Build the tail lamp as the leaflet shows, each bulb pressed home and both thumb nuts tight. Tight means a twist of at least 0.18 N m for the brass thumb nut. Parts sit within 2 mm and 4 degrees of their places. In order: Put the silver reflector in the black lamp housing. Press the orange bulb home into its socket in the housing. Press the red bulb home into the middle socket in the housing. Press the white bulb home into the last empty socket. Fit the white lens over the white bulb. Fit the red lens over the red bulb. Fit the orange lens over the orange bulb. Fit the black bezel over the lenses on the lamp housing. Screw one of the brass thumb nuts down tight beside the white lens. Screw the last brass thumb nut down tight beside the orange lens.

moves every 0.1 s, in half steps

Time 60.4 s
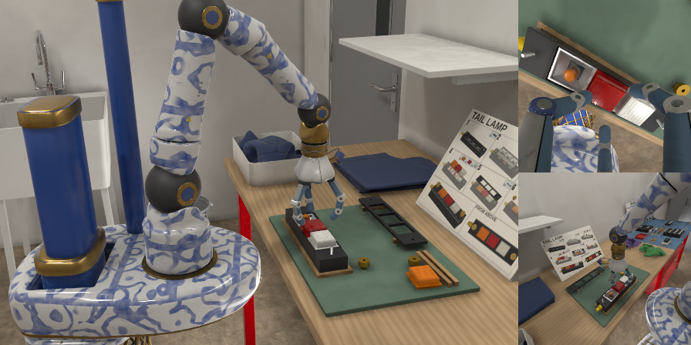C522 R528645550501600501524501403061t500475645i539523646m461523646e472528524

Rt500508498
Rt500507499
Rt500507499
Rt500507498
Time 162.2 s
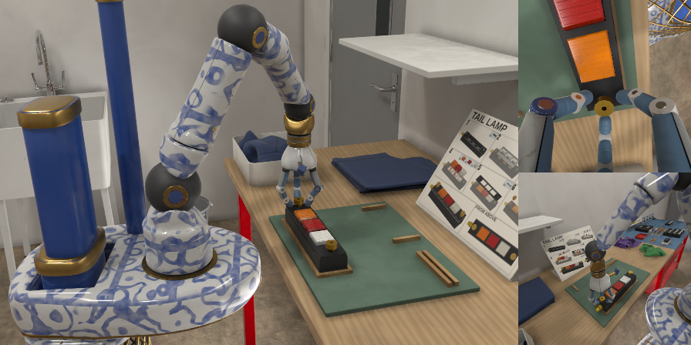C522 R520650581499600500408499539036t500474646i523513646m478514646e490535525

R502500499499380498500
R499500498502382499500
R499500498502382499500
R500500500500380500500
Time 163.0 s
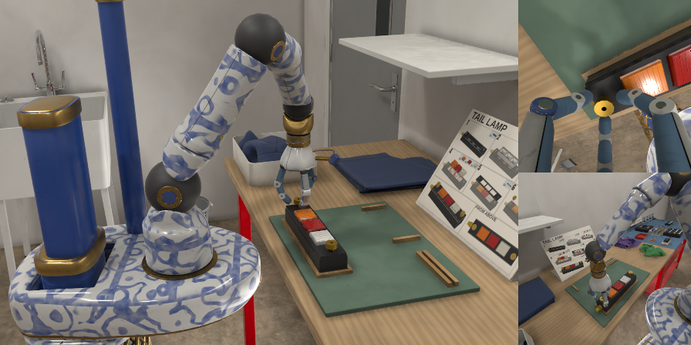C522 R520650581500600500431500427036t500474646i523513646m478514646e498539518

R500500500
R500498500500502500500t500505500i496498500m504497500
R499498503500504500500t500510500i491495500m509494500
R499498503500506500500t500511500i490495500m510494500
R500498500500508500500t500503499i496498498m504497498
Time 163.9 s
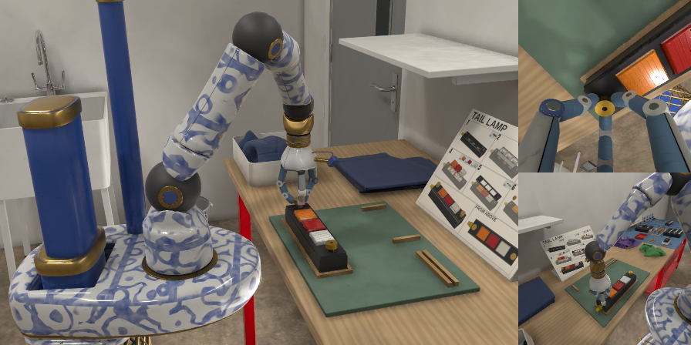C522 R520650581500600500416500446019t500483645i516509645m486510645e497538520

R500504500500602500500t500515493i480489488m517488489
R500506500500608500500t500517491i477488486m520486487
R500504500500608500500t500519489i475486483m522484484
R498504501500608500500t500520488i474486482m523484483
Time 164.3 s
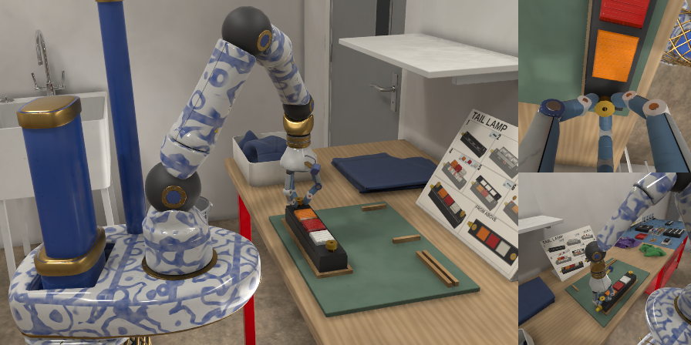C522 R520650581500600501402500522019t500483645i516509645m486509645e491536524

R498504501500610500500t500520489
R498504501500610500500i475486483m522484484
R498504501500608500500
R498504501500608500500
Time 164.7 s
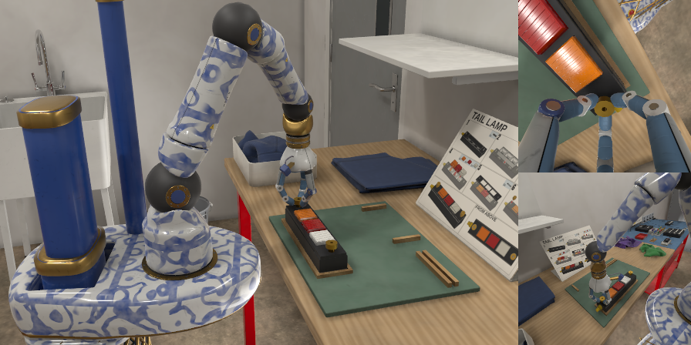C522 R520650581501600501449500586018t500483645i515509645m486509645e487534528

R498504501500610500500
R498504501500610500500
R498504501500608500500
R499504503501608502500
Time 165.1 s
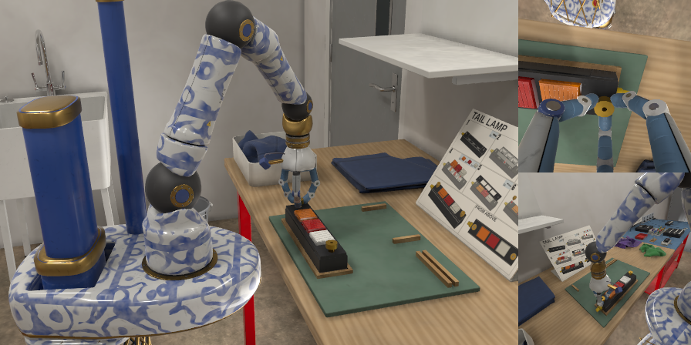C522 R520650581501600500527500596018t500483645i515509645m486509645e483533531

R499504503501610502500
R499506503500610500500
R499504503500594500500
R499504503500570500500
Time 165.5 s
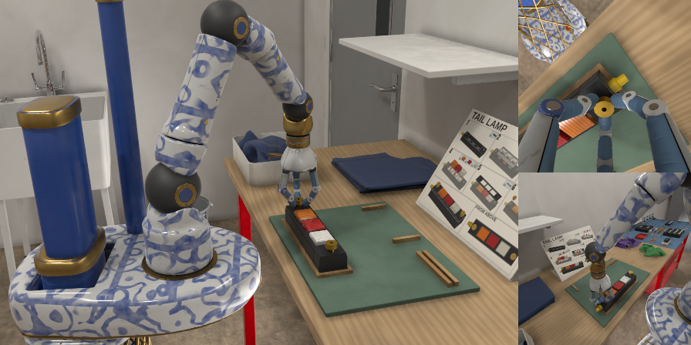C522 R520650581500600500587500549018t500483645i515509645m486509645e481533534

R499504503500552500500m522483484
R497506503500548500500
R497506503500546500500
R499504503500546500500
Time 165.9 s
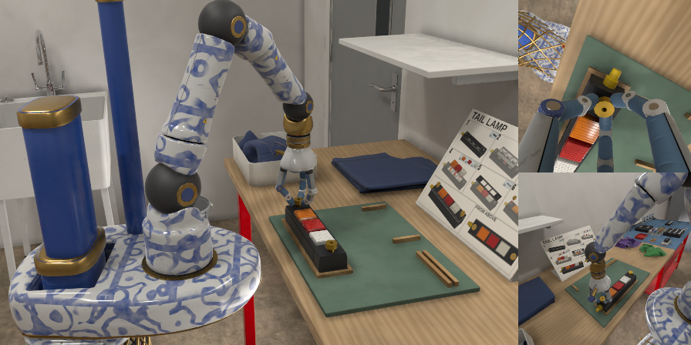C522 R520651580500600499599500514018t500483645i515508645m486510645e480533535

R497504503500546500500
R497504503500546500500t500521488i475487484m520480484
R497506503500546500500
R497504503500546500500
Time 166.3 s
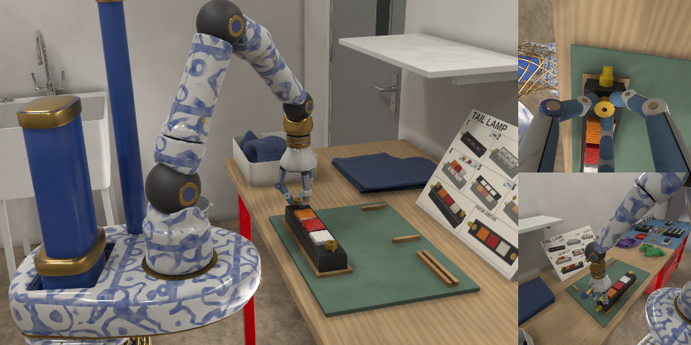C522 R520651580500600499598500479018t500483645i516506645m487511645e479533536

R500504504501540502500i474490484m519477484
R500506504501528502500
R500506504500520500500i473491484m517475484
R498504505500516500500
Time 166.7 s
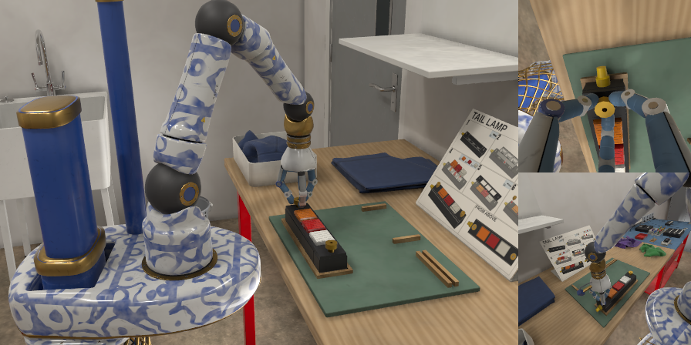C522 R520651580500600499591500458018t500483645i516506644m488512645e478533537

R501500502500500500500
Ri473493484m517474483
hold
Rm517474483
hold
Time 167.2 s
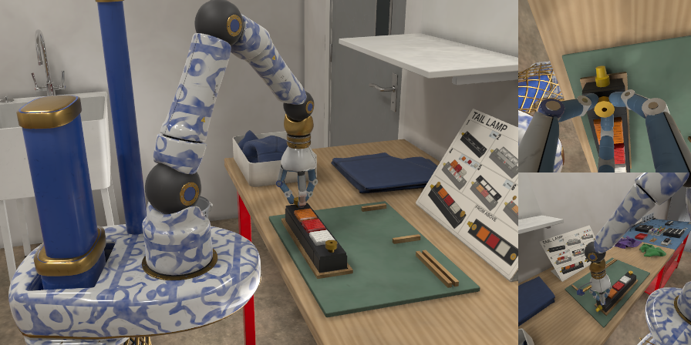C522 R520651580500600499591500458018t500483645i516506644m487511645e478533537

Rt501519490i477491487m518477485
R499500503500496500500t500509496i488497495m509491495
R499498503500490500500t500499500i499500500m500500501
R501498502500486500500i501501500m499500500
R500498500500486500500t500499499m499500499
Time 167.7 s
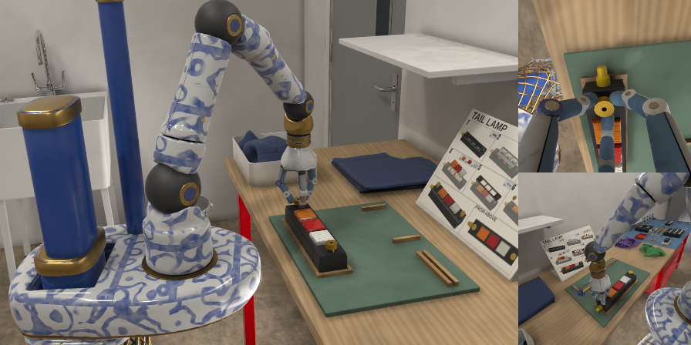C522 R520650581500600499593500463022t500481646i517507645m486513646e478533537

R500480500500490500500t500498500i501501500m499500499
R499454498t500497500i503502500m497501500
R492426492t500489501i509506501m489504501
R483406485t500489501i509507501m488504501
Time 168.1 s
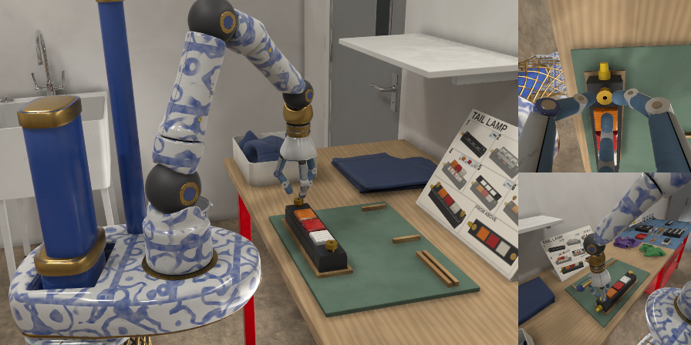C522 R520641580500600500595500467031t500476646i521509645m482514646e474530532

R471406477i507506501
R462416470i504504500m495501500
R464436470i502502500
R470456474t500499500
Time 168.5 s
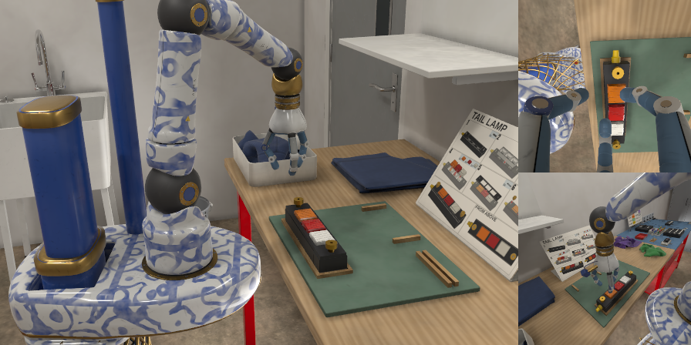C522 R513623574501600500594499467048t500468646i528516646m472517646e462526521

R483476485
Ri500501500
hold
R500500500
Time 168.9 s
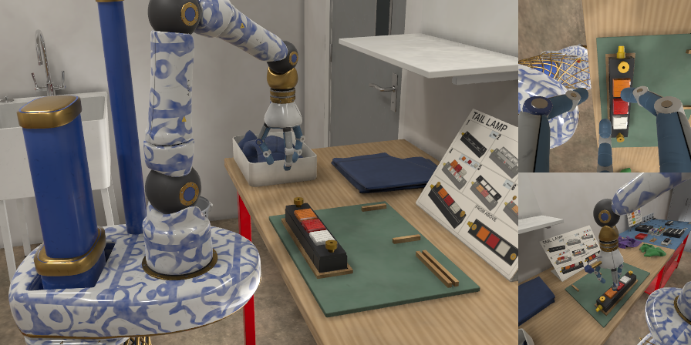C522 R511620573500600499594500467050t500467646i528516646m472517646e459525518

hold
hold
hold
hold
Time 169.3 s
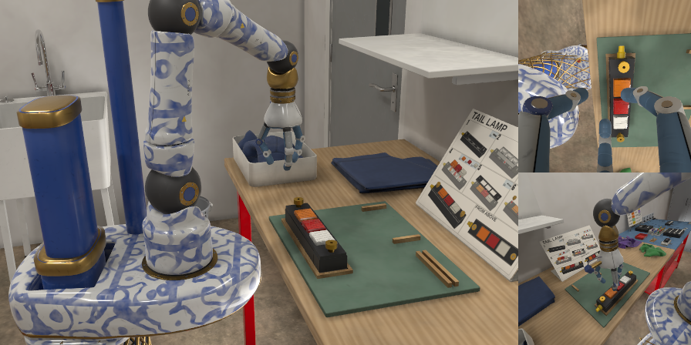C522 R511620573500600499594500467050t500467646i528516646m472517646e459525518

hold
hold
hold
hold
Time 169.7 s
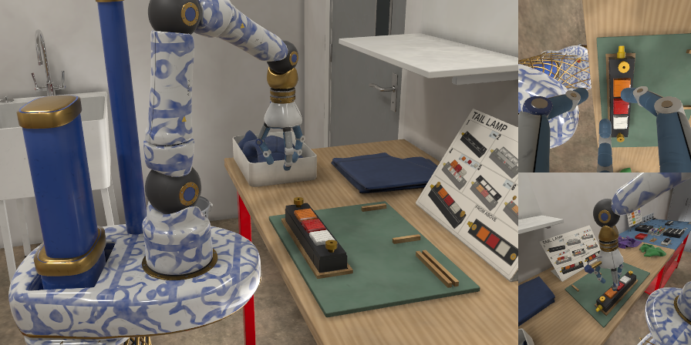C522 R511620573500600499594500467050t500467646i528516646m472517646e459525518

done
